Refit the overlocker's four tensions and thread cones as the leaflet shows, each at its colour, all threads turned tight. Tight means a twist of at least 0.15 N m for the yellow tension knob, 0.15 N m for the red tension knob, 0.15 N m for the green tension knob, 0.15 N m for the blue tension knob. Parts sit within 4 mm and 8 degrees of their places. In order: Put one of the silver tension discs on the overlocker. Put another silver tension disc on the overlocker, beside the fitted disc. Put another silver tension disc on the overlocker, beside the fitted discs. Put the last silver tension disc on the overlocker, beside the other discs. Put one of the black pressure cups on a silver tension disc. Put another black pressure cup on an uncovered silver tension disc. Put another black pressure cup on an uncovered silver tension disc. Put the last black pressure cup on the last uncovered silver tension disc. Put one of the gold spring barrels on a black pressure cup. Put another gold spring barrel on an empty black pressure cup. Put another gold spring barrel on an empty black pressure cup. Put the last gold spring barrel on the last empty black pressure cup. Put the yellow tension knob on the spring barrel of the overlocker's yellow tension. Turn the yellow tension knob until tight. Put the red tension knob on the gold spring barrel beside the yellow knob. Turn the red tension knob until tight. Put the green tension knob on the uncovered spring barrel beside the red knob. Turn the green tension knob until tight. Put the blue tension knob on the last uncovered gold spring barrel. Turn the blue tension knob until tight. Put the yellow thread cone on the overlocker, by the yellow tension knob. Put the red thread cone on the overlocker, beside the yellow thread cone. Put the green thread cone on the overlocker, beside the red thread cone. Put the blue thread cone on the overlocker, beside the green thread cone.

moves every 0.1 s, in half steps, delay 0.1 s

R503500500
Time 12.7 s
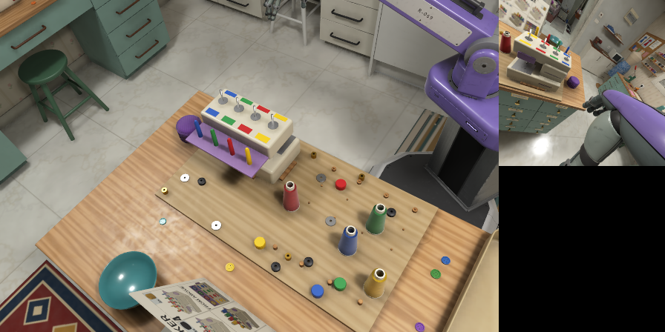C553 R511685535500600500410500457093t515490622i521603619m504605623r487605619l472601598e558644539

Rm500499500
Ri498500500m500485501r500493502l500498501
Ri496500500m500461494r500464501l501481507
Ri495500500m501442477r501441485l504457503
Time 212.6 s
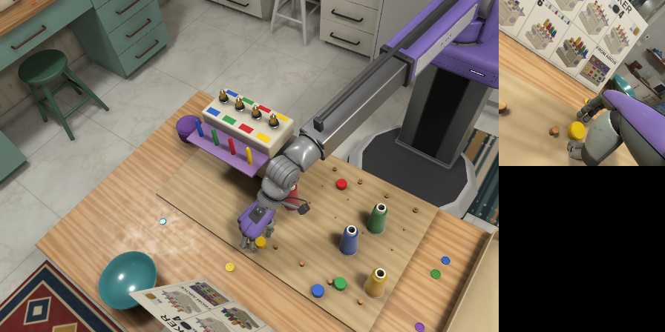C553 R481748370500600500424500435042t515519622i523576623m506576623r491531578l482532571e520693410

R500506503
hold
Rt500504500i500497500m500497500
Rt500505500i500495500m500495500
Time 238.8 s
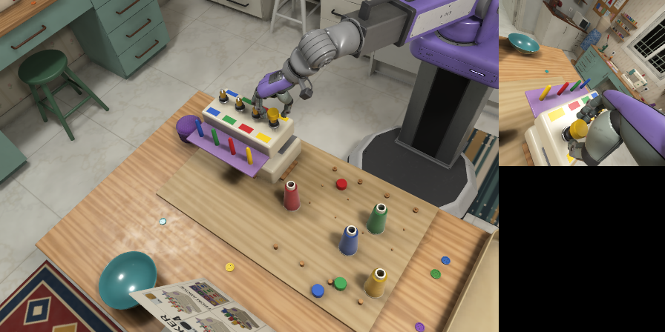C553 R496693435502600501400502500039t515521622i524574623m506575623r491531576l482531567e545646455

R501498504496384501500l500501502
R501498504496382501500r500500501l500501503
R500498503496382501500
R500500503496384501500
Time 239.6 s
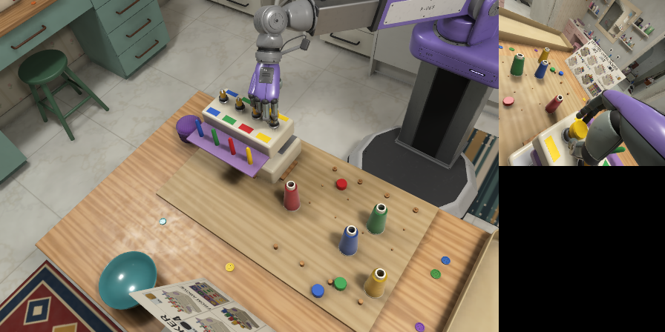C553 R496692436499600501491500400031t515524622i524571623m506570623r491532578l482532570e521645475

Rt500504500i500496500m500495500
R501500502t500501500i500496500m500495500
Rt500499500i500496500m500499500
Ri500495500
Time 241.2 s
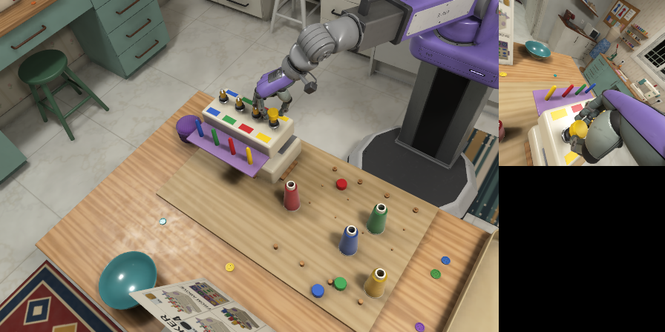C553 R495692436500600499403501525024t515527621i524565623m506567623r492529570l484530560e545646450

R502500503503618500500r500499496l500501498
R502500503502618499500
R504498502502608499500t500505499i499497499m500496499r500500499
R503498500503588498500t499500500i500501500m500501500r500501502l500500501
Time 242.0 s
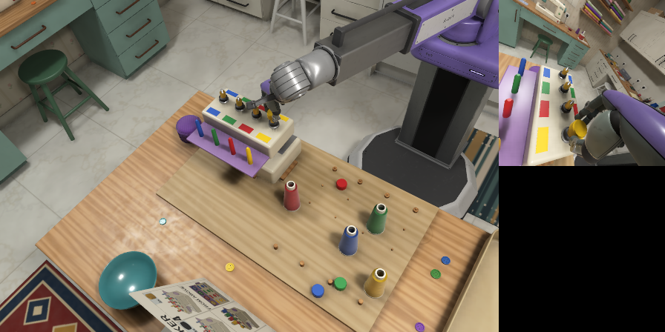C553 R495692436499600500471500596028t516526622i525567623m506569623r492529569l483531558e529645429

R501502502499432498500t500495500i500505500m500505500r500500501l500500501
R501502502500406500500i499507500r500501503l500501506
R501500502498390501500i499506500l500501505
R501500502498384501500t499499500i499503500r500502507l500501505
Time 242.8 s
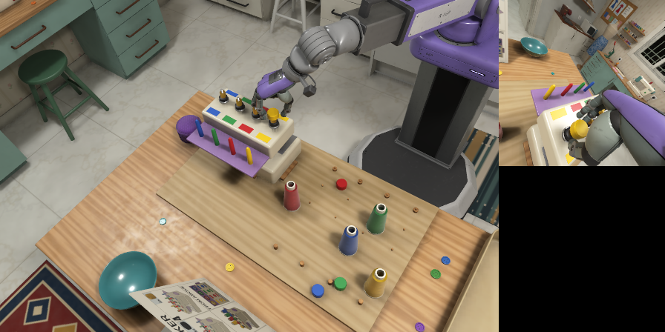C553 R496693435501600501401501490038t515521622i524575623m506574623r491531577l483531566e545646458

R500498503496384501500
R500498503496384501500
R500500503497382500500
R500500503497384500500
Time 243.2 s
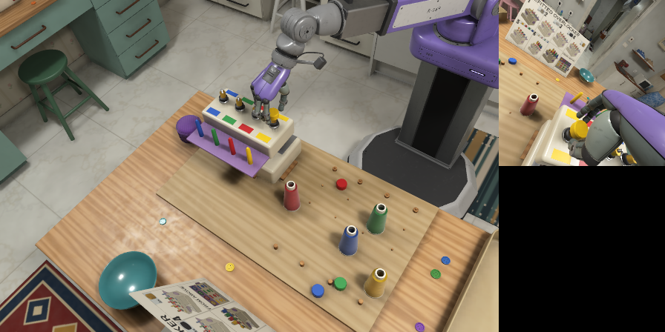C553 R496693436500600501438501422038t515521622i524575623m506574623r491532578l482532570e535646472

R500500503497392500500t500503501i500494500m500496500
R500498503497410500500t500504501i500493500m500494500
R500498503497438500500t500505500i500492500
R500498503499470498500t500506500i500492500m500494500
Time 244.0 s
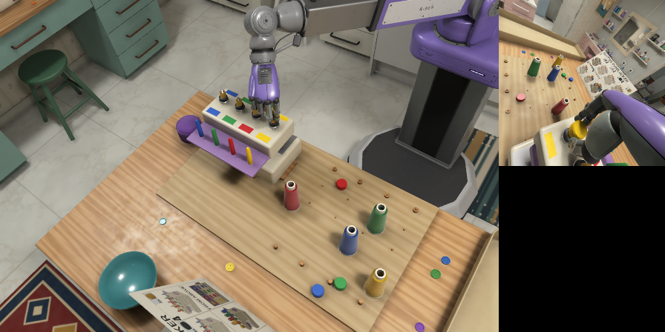C553 R496692436500600500499500400027t515524622i524565623m506565624r491532578l482532570e518645475

Rt501515497i499493499m500496498r501499496l501499496
R502500503500504500500t500512497i499494499l502499496
R501500502500526500500r500499496
R501500502500552500500i499493499m500495498r500499496l502500496
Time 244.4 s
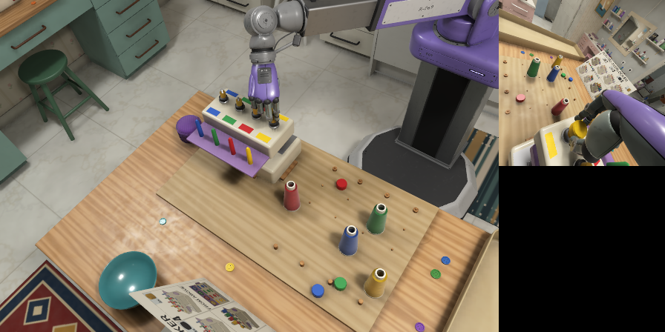C553 R496692436500600500492500400025t515526622i524565623m506566623r492531575l483531566e519646475

R501500502500582500500t501511497r500499496
R501500502501604502500t502512497r500499496l501499496
R501500502500612503500t503513497i499493499m500494498r500499496l500499496
R501500502500616503500t503514496r500499496
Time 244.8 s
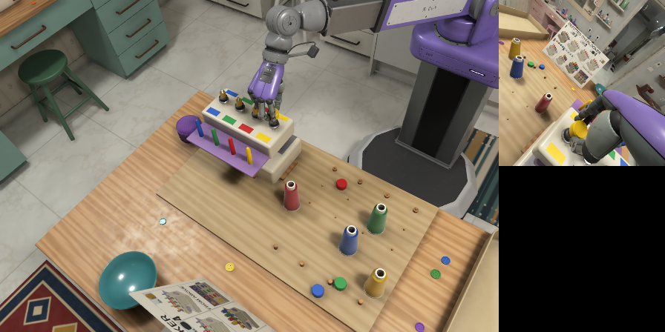C553 R495692436501600500434501425024t514526622i524564623m506566623r492529571l484530561e535646472

R502500503501616502500r500499496l500500497
R501500502501616502500r500499496
R501500502501618502500m499493497r500500496
R502500503501616502500t503513496i498492498r500500496l500501499
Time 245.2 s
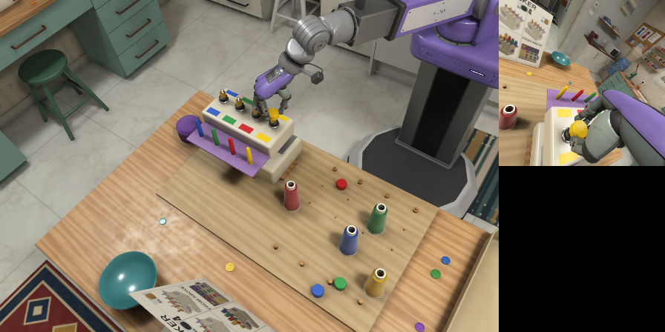C553 R495692436501600499400501495024t514526622i524564623m506566623r492528567l483530558e545646457

R502500503503616500500
R502500503503616500500
R501500502503618500500
R501500502503614500500t501510498i499493499m500495499
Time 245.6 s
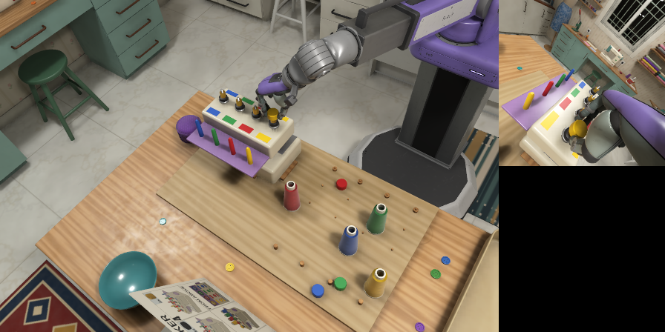C553 R495693436500600499420501560024t516527622i524565623m506566623r492529565l483531557e543646443

R501498502503598498500t500503500i500498500m500498500r500500499
R502498503503576498500t500499500i500501500m500501500r500500501
R502500503502546499500r500500501
R501500502502514499500i500501500r499500500
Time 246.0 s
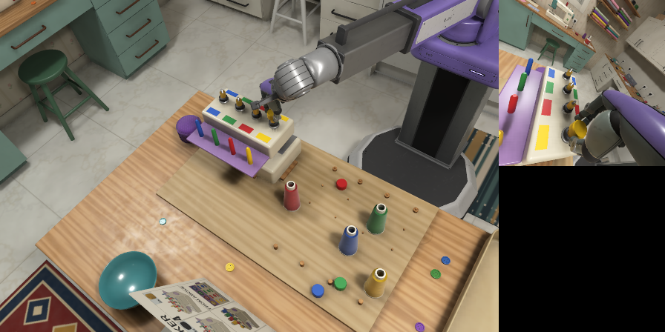C553 R495692436499600500472500596027t515525622i524567623m506568623r492529565l483531557e529645429

R501500502500478497500t500499500i500501500m500501500r500500499
R501502502500448497500t500497500i500504500m500503500r500500499
R502502503500418500500t500494500i500512500m500507500r500500503l500500504
R501502502500396500500t500496500i499508499m500506500
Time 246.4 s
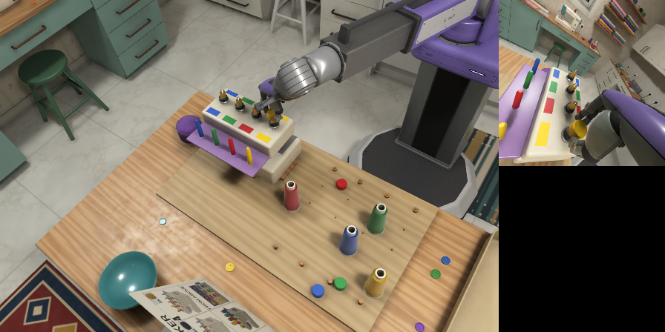C553 R495693436501600500445500583034t515522622i524571624m506571623r492529566l483531557e535645433

R501500502498386501500t500498500i499504499r499502509l500500509
R501500502498384501500i500498499l500500505
R504498502498384501500t500501500i500498500r500502506l500500506
R502500503498384501500r500501503l500500504
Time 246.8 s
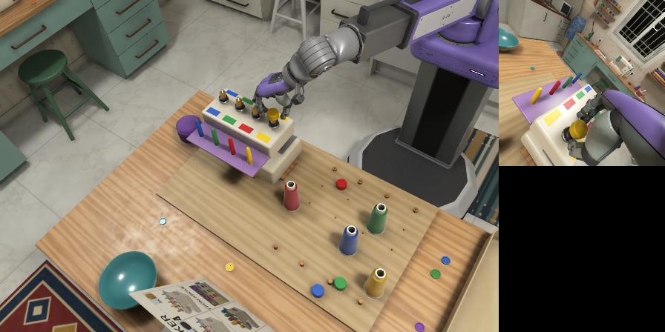C553 R495693436501600501402501519039t515520622i524575623m506575623r491530575l482531565e545646451

R502500503497384502500r500501503l500500504
R500500503496384501500l500501502
R500498503497382500500l500501502
R500498503497384500500l500501502
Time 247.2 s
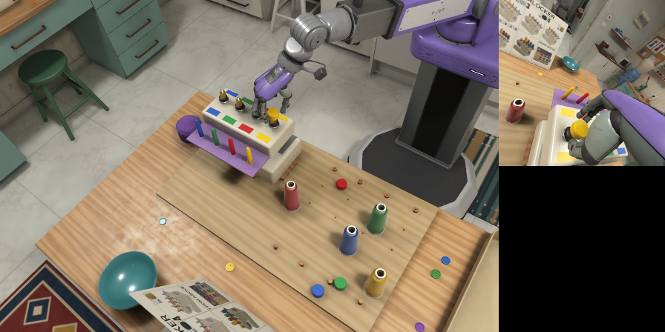C553 R496693435501600502418501443038t515521622i524574623m506575623r491531578l482531568e540646468

R501500504497384500500l500501502
R501500504497386500500t500502500i500496500m500498500l500501502
R500500503496400498500t500506500i500492500m500495500
R500498503496422498500i500492500m500495500
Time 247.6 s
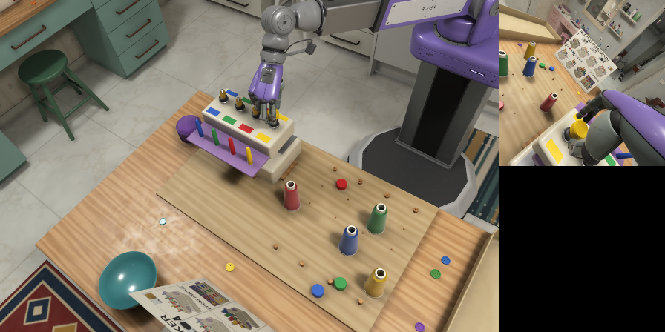C553 R496693436499600501479501402034t515523622i524571623m506573623r491532578l482532570e524646475

R500498503497454500500t500505500i500492500m500495500
R501500502499482498500t500500499i500492499m500494500
R501500502i500497500
Rm501494500
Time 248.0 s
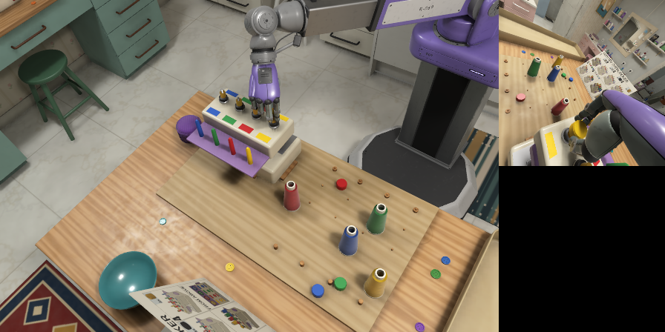C553 R496693436500600500499500400026t515525622i524564623m506567623r491532578l482532570e518646475

Rt500506499i499497499m500499499
R502500503500514500500t500511498i499494499m500497498r500499496l501500498
R502500503500538500500t501515496i499492498m500495497l502499496
R501500502500568500500t501509498i499494499m500496498r500499496
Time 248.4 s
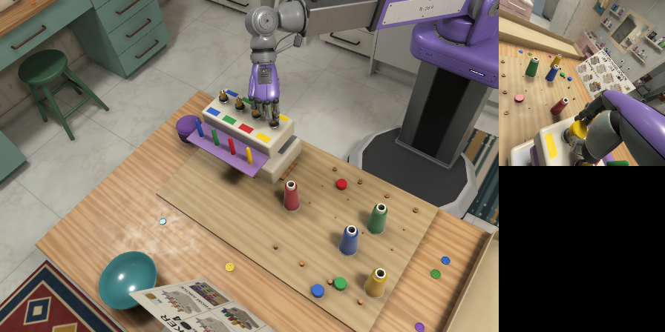C553 R496693436500600500488500401024t515527622i524564623m506567623r491531576l482532568e521646475

R501500502500594500500t502509498i499493499m500495498r500499496l502499496
R501500502501610502500t502510498r500499496l501499496
R501500502500616503500t502511497i498492498m499494498r500499496l501499496
R501500502500616503500t502512497m499493498r500499496l501499496
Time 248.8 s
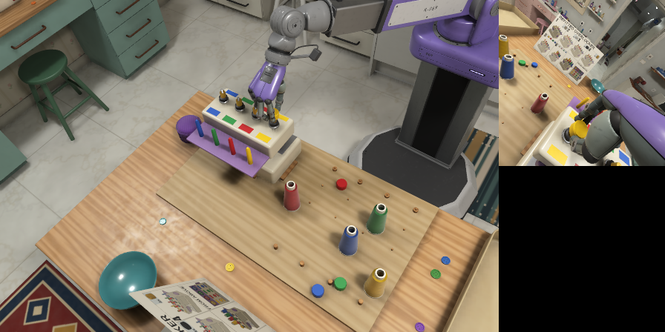C553 R495693436501600500426501432024t515527622i524564623m506567623r492530572l483530563e537646470

R502500503501616502500r500499496l501500497
R501500502501616502500i499491498m500493498r500499496l501500497
R501500502501616502500r500499496
R502500503501616502500
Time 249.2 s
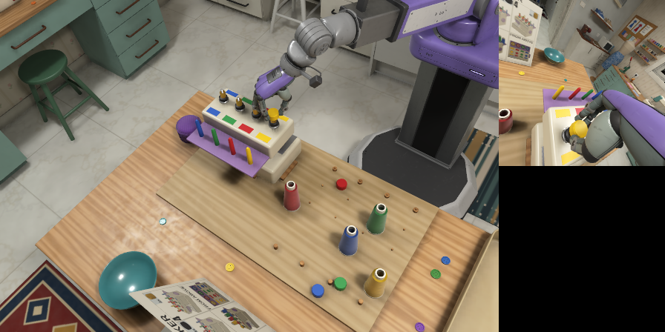C553 R495693436501600499400501505023t516528622i524565623m506567623r492529568l484530559e546646455

R502500503503616500500r500500496l500501499
R502500503503618500500
R501500502503618500500
R501498502503608500500t500505499i499495499m500497499r500500499
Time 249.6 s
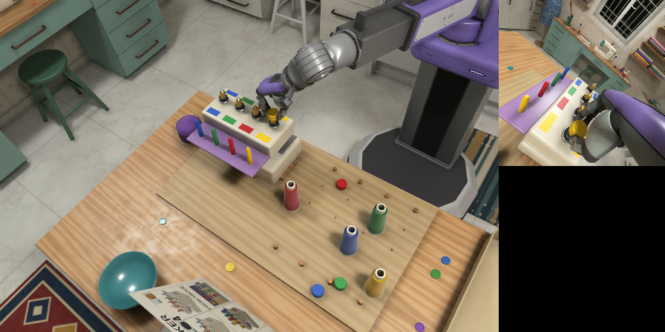C553 R495693436499600499434501575023t516528622i525565623m506567623r492529566l483531557e538645436

R501498502503588498500t499500500i500501500m500501500r500500501l500499501
R504498502503560498500t500499500
R504500502502530499500i500501500m500501500
R501500502500496500500t500499500
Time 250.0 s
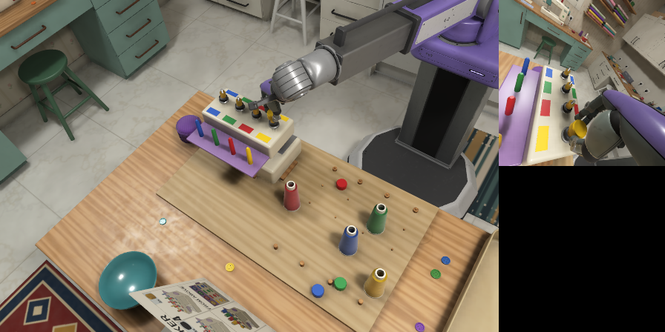C553 R495692436499600500473500596027t516526622i525567623m506569623r492529567l483530558e529645429

R501500502499462498500t500499500i500501500m500501500
R501502502500432497500t500495500i500505500m500505500r500500501l501500501
R501502502500406500500t500495500i499509500m500505500r500500503l500501505
R501502502500390500500i499506500r500500505
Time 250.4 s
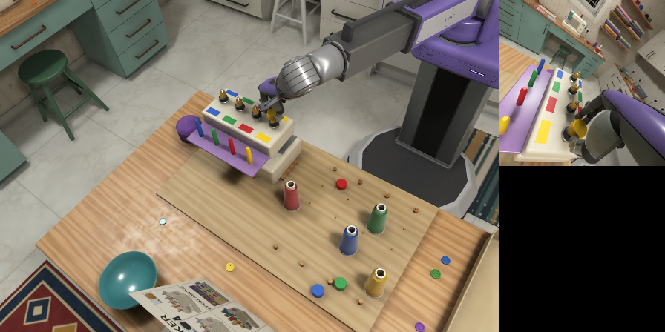C553 R495693436501600500437500578035t516523622i525572623m506573623r492529568l483530559e537645435

R502500503498384501500t499499500r500500505l499502509
R501500502498382501500
R501498502498384501500i500499500r499501503l500501503
R501498502498384501500r499501502l500501502
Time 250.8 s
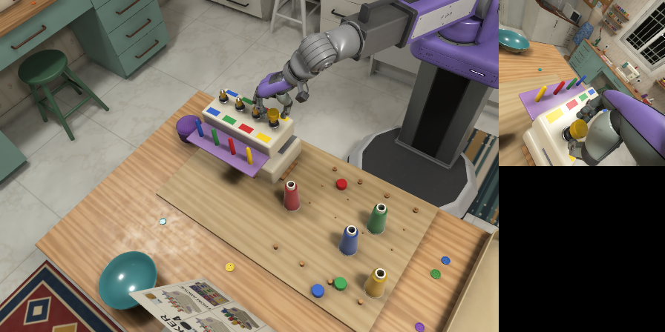C553 R496693435501600501400501510038t515521622i524575623m506574623r492529574l482531567e546646453

R501500504497384502500l500501502
R501500504496384501500r500501502
R501500504497384500500r500501502l500501502
R500498503497384500500
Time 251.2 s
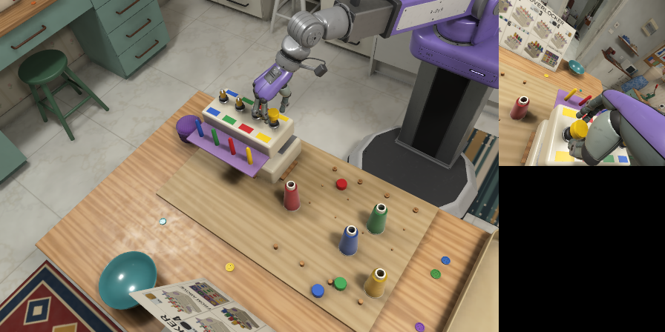C553 R496693436500600501417501444038t515521622i524574623m506574623r491530577l482532568e542646466

R500498503497382500500r500501501l500500502
R500500503496392498500t500504500i500493500m500495500l500500502
R500500503496410498500t500505500i500491500m500494500
R500500503496440498500t500505500i500491500m500494500
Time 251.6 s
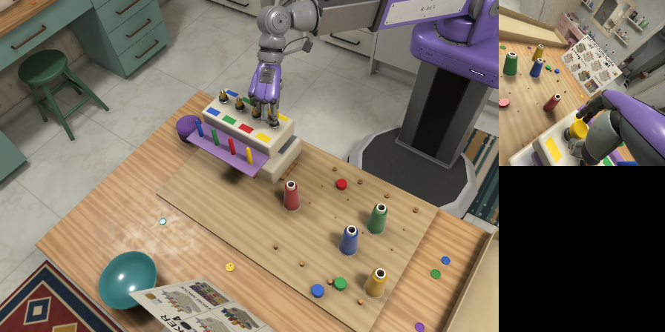C553 R496693436500600501485501401031t515524622i524569623m506571623r491531578l482532570e522646475

R500498503499470498500t500501500i500492499m500494500
R501500502t500499500i500497500m500494500
Rm500494500
Rt500505499i499496500m500498499
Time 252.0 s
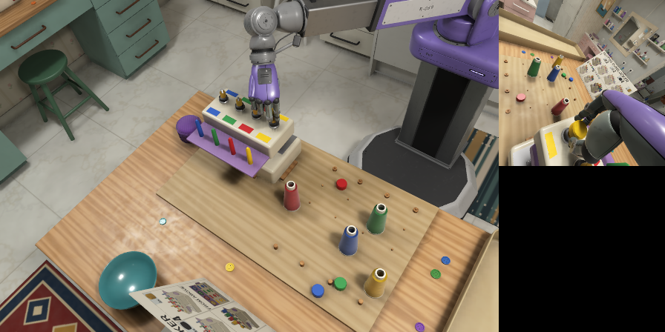C553 R496693436500600500499500400027t515523622i525565623m506566624r491531578l482532570e518646475

R502500503500504500500t501511497i499494499m500497498r500499497l501499498
R502500503500526500500t501514496i498492498m500494496r500499496l501499496
R501500502500552500500m500493497r500499496l502499496
R501500502500582500500r500499496l502500496
R501500502500602500500r500499496l502500496
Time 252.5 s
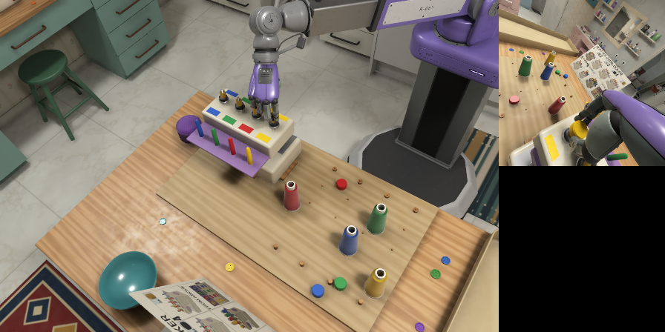C553 R496693436501600501475501403024t514525622i524564623m506566623r492530575l483531566e526646475

R501500502500614503500r500499496l501499496
R501498502500618503500r500499496l501499496
R502498503500618503500i499492499r500499496l500499496
R502500503501616502500
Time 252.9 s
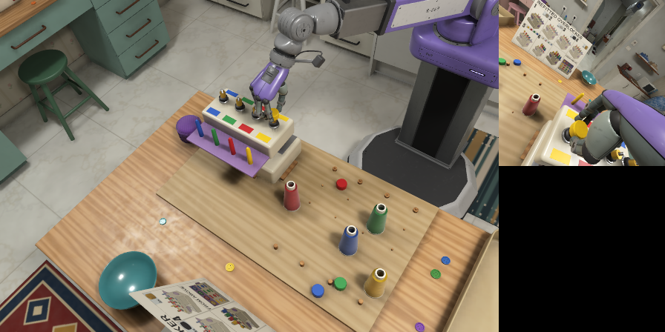C553 R495693436501600500415501448024t514526622i524565623m506566623r492529571l484530561e542646466

R502500503501616502500i499491498r500499496l500500498
R501498502501618502500r500499496l500501498
R501498502503618500500
R501498502503618500500
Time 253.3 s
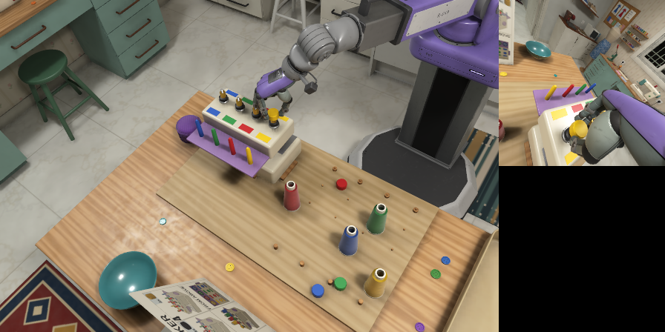C553 R495693436501600499403501524024t515526622i525565623m506566623r492528567l483531558e545646448

R502498503503618500500t502511497r500501497
R502498503503614500500t502508498i499493499m499494498r500500498
R503498500503598500500t500503500i499498500m500498500r500500499
R503498500502576499500t499500500i500501500m500501500r500500501
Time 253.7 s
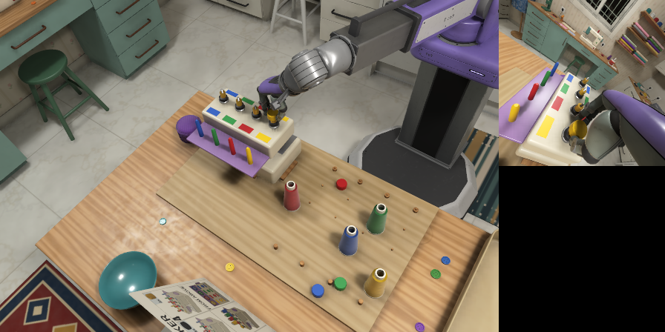C553 R495693436499600499448500586025t515526622i525565623m506566623r492528565l483531557e533645432

R503498500502546499500t499500500r500500501
R501500502502516499500t500499500m500501500
R502500503502478499500i500501500
R502500503500448497500t500496499i500503499m500503499
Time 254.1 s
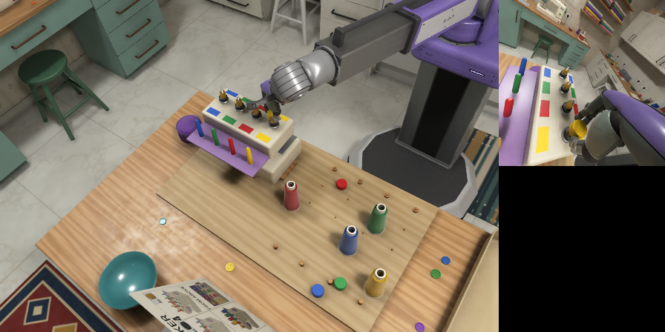C553 R495693436499600500472500596028t515525622i525567623m506568623r492528566l483531557e530645429

R501500502499418498500t500494499i499509499m500506499r500500503l500499504
R501502502500396500500t500496500i499510499r500501506l499500505
R501502502498384501500i499505499l499501509
R501500502498384501500t500501500l499501506
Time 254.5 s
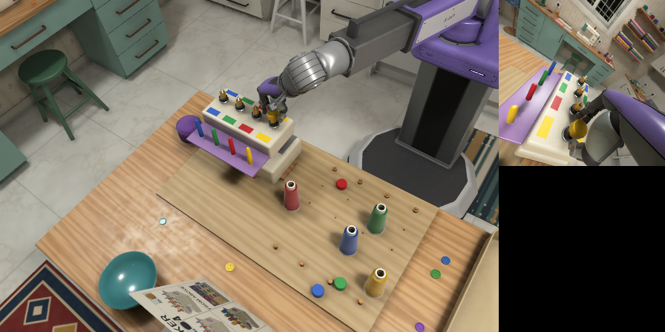C553 R495693436501600501423500564040t515520621i524576624m506574623r492528570l483531561e542646441

R501498502498384501500t500501500i500498499r499502506l500501507
R502498503498384501500r499502505
R502500503497382502500r499502504l500501504
R500500503497384502500
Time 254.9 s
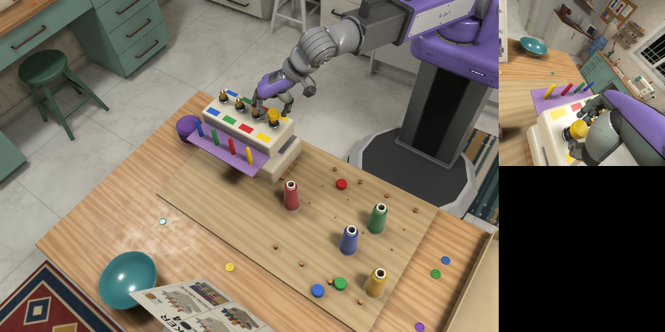C553 R496693435501600501401501490039t515521622i524575623m506574623r491530577l482532568e545646460

R500500503496384501500l500501502
R500498503497384500500
R501498504497384500500
R500498503497384500500t500501500i500499500m500499500
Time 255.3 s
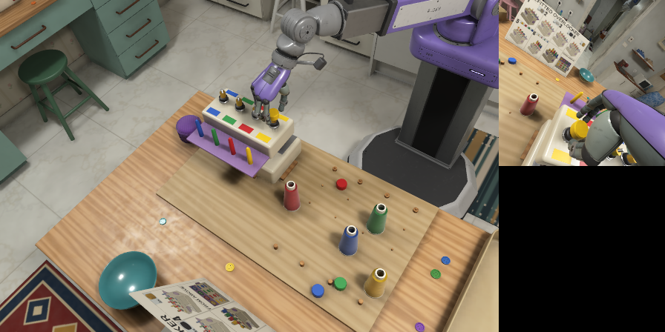C553 R496693435500600501430501429038t515521622i524574623m506574623r491531578l482533570e537646471

R500500503497400500500t500504500i500495500m500496500
R500500503496422498500
R500500503496456498500t500504500i500495500m500496500
R500498503499482498500t500504500i500495500m500496500
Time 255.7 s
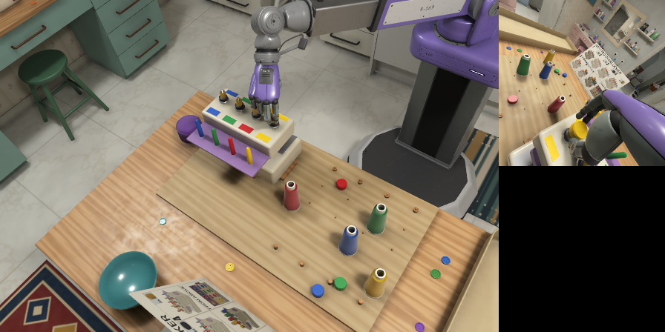C553 R496693436500600500495500400031t515524622i524570623m506571623r491531578l482533570e519646475

Ri500495500m500496500
R501500502t500499500i500495500m500496500
Rt500498500i500495499m500496500
R501500502500514500500t500504499i499498499m500499499
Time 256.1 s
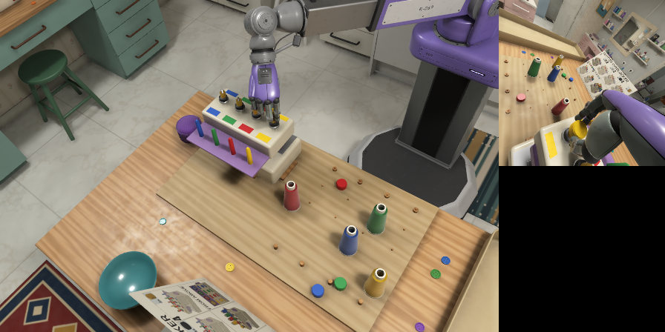C553 R496693436500600500499500400026t515525622i524566623m506567623r491531578l482533570e518646475

R501500502500538500500t501511498i499496499m500497499r500499497l501499498
R502500503500568500500t502518495i498493498m499494497r500499496l501499496
R501500502500594500500t502518494i499491498m499492497l502499496
R501500502500608503500i499490498m499491497r500499496l502500496
